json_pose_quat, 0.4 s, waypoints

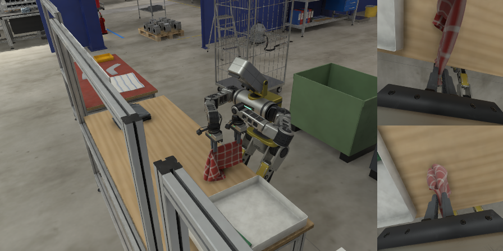R 480 125 995, 0 -1 -100, -11 -99 1, 11. L 321 144 996, 0 0 -100, -11 -99 0, 12. Base. Camera 1315 1222 1977, -45 -73 -51, -83 55 -6
{"right": {"position": [0.480, 0.125, 0.995], "rotation": [0.004, 0.999, -0.053, 0.000], "gripper": 0.011}, "left": {"position": [0.321, 0.144, 0.996], "rotation": [0.002, -0.999, 0.054, 0.001], "gripper": 0.012}, "base": [0.000, 0.000, 0.000]}

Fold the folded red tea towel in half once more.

{"right": {"position": [0.483, 0.107, 0.964], "rotation": [0.003, 0.999, -0.053, 0.000], "gripper": 0.006}, "left": {"position": [0.324, 0.127, 0.963], "rotation": [0.002, -0.999, 0.050, 0.000], "gripper": 0.007}}
